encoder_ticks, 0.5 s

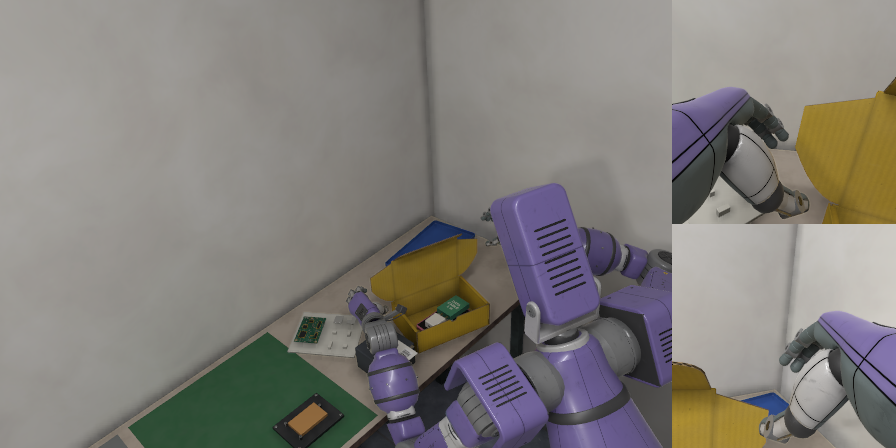R joints 96 58 -53 125 19 -68 93, 616 -187 249, 67 31 -68, 74 -39 55, 61, tips 15 9 124, 21 85 126, 4 85 125, -13 86 122. L joints 54 17 -3 112 22 -54 50, 646 171 134, 59 -58 -57, -81 -45 -38, 61, tips 15 -9 125, 21 -85 125, 4 -85 125, -12 -86 122. Torso joints 346. Base. Camera -607 688 1291, 79 -28 -55, -41 -90 -13
3136,2711,1449,3470,2269,1278,3109,61,15,9,124,21,85,126,4,85,125,-13,86,122,2658,2246,2016,3328,2298,1428,2613,61,15,-9,125,21,-85,125,4,-85,125,-12,-86,122,346,0,0,2048

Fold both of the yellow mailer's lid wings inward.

2928,2668,1490,3366,2083,1447,3360,62,15,8,124,21,85,126,4,85,125,-13,86,122,2674,2177,2012,3308,2178,1440,2688,62,15,-8,125,21,-85,125,4,-85,125,-12,-86,122,345,0,0,2048
